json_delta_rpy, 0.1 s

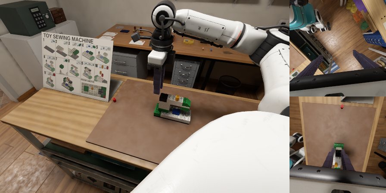R 406 -386 1019, -1 0 -100, 43 -90 -1, 28. L 332 376 1275, 0 0 -100, 0 100 0, 128. Base. Head -43 43. Camera 131 -56 1371, 54 -50 -68, -68 -73 0

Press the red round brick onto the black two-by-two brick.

{"right": {"position": {"x": 19.8, "y": 10.6, "z": -10.6}, "rotation": {"roll": 0.2, "pitch": 0.2, "yaw": -1.0}, "grip": 0.30}}
